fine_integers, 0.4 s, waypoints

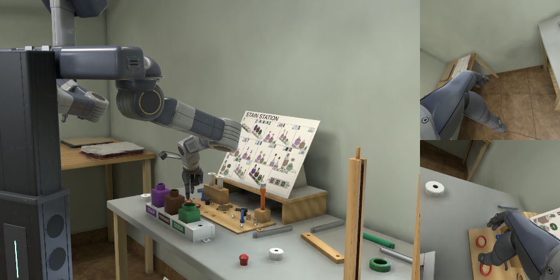R 601 -64 52, 0 0 -100, 92 39 0, 64, tips 15 7 125, 24 86 126, 6 86 126, -10 40 66, -22 39 59. L 543 458 329, 0 0 -100, -100 0 0, 96, tips 15 12 123, 21 -106 124, 4 -106 125, -13 -107 122, -28 -104 102. Base. Camera -936 -930 564, 88 44 -17, 45 -89 0
60067,-6415,5196,17384,26162,22,6437,1458,666,12464,2376,8609,12564,645,8596,12558,-958,3992,6582,-2156,3944,5926,54267,45840,32863,22208,-22201,-34,9600,1507,1199,12309,2109,-10566,12424,401,-10619,12530,-1253,-10691,12154,-2813,-10437,10222,0,0,0

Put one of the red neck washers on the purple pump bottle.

60033,-6371,2497,17387,26165,11,4556,1451,1629,12462,2378,7644,12569,645,7618,12564,-961,3983,6581,-2142,3935,5915,54272,45840,32856,22214,-22208,-29,9600,1507,1199,12309,2109,-10566,12423,401,-10619,12530,-1253,-10691,12154,-2813,-10437,10222,7,-15,1
